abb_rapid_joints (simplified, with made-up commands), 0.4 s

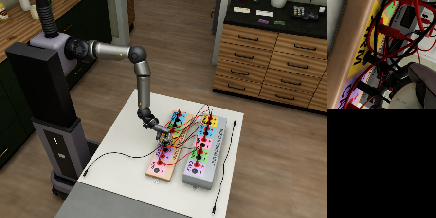R joints -41 103 106 94 16 50 -44, -106 -657 59, -77 -36 -52, 41 -91 1, 0, tips 14 30 90, 16 45 91, 6 36 55, -8 34 48. Torso joints 824. Base. Camera -954 -944 1185, 68 24 -69, 34 -94 1
MoveAbsJ [-41.1,103.2,106.3,94.1,16.1,49.8,-44.5], v10, fine, tool0;
g_MoveTo 0.0;
Set_thumb [14.1,30.2,89.7];
Set_index [15.7,45.3,91.0];
Set_middle [5.6,36.5,54.6];
Set_ring [-8.4,34.4,48.5];
Set_torso [824.4];
Set_base [0.0,0.0,0.0];

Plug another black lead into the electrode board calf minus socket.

MoveAbsJ [-40.7,101.1,107.1,92.6,16.3,49.8,-45.8], v30, fine, tool0;
g_MoveTo 0.2;
Set_thumb [15.3,33.8,88.1];
Set_index [16.7,40.2,89.4];
Set_middle [5.6,37.5,55.7];
Set_ring [-8.3,35.1,49.7];
Set_torso [823.6];
Set_base [-0.1,0.0,0.0];
